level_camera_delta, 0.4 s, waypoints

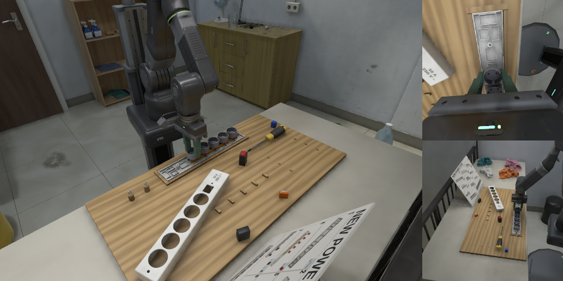R -78 497 645, 0 100 0, -66 0 75, 40. Base. Camera 556, -2 58 82, 100 3 0

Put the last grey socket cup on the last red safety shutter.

R500501500500500501515 B500500500
